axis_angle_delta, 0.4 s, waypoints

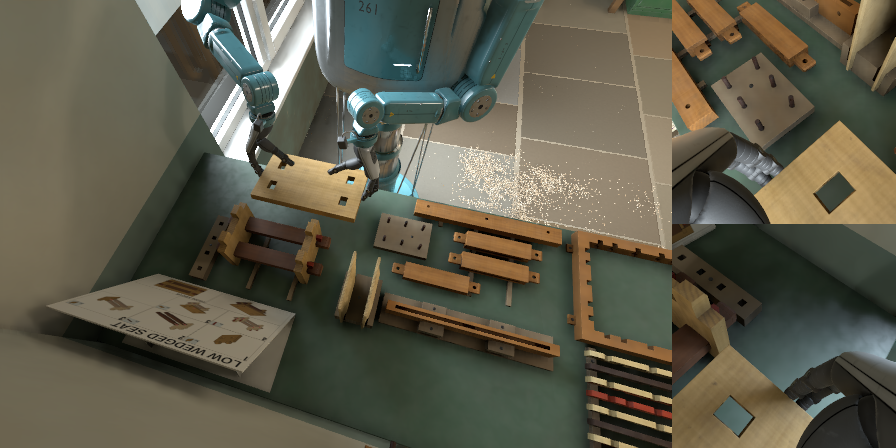R 361 -231 129, 19 54 -82, 19 -84 -51, 96, tips 15 -12 123, 21 105 124, 4 107 125. L 346 -14 125, 26 -54 -80, -8 -84 54, 96, tips 15 12 123, 21 -105 124, 4 -106 125. Base. Camera 798 152 860, -40 -19 -90, -34 94 -5

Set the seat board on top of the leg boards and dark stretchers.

right position: 3.0 -0.1 5.5; rotation: 0.42 -0.87 0.27 4.5; gripper: 8.8; thumb: 0.0 0.0 0.0; index: 0.0 -1.5 0.3; middle: 0.0 -1.0 0.1
left position: 3.0 -2.0 5.5; rotation: -0.41 -0.91 -0.10 4.4; gripper: 8.7; thumb: 0.0 0.0 0.1; index: -0.1 1.5 0.4; middle: 0.0 1.0 0.1
base: 0.0 0.0 0.0
